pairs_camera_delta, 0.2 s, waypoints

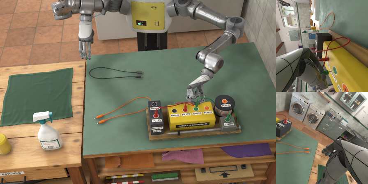R -248 -223 1776, 4 66 75, -14 74 -65, 104, tips 9 -10 133, 25 112 135, 7 113 135, -11 113 131. L 297 61 1716, 9 99 -7, 100 -9 2, 0, tips 18 -39 122, 19 -61 123, 7 -48 68, -11 -46 60. Base. Camera 1459, -4 -67 -74

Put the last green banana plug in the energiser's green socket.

R: position x=+0 y=+0 z=+0 | L: position x=+0 y=+3 z=+4 rotation rx=-0.2 ry=+0.1 rz=-0.1 thumb thumb_x=+2 thumb_y=-19 thumb_z=-8 index index_x=+4 index_y=+17 index_z=-10 middle middle_x=+0 middle_y=+1 middle_z=+0 ring ring_x=+0 ring_y=+1 ring_z=+1 | base forward=+0 left=+0 turn_left=+0.0
